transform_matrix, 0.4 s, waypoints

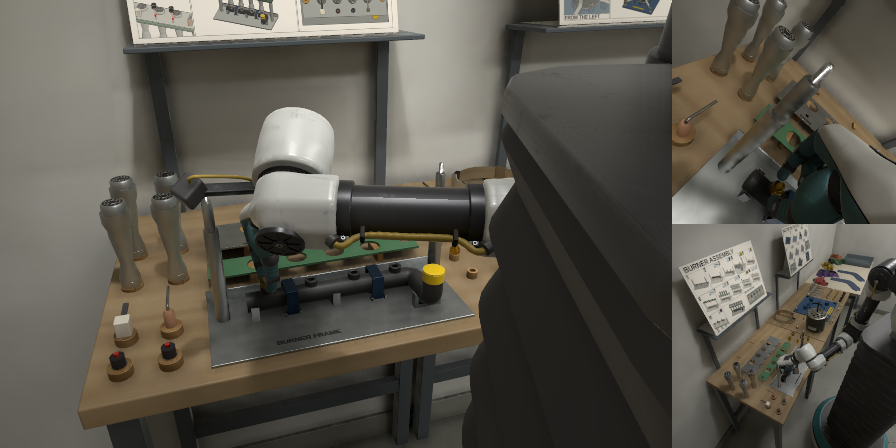R 364 -363 56, 0 0 -100, 52 -85 1, 8, tips 14 30 124, 15 62 125, 6 44 68, -10 40 60, -21 39 54. Base. Camera 191 156 393, 13 -89 -44, -99 -14 -2
matrix: 0.853 0.522 0.004 0.364 0.522 -0.853 -0.004 -0.363 0.001 0.005 -1.000 0.056; gripper: 0.008; thumb: 0.014 0.030 0.124; index: 0.015 0.062 0.125; middle: 0.006 0.044 0.068; ring: -0.010 0.040 0.060; little: -0.021 0.039 0.054
base: 0.000 0.000 0.000

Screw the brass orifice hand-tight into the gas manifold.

matrix: 0.853 0.523 0.001 0.364 0.523 -0.853 -0.005 -0.363 -0.001 0.005 -1.000 0.056; gripper: 0.013; thumb: 0.014 0.028 0.124; index: 0.015 0.065 0.125; middle: 0.006 0.044 0.073; ring: -0.010 0.040 0.064; little: -0.021 0.038 0.059
